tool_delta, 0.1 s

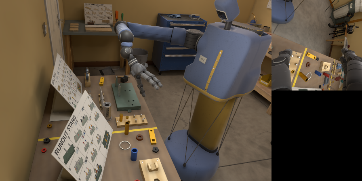R 139 633 1015, 59 66 -47, 36 -73 -58, 152, tips 0 -92 177, 15 90 178, -15 90 178. Base. Camera 845, 4 53 84, 100 -8 0

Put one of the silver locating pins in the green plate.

R497509523510501498500t500500500i500500500m500500500 B500500500
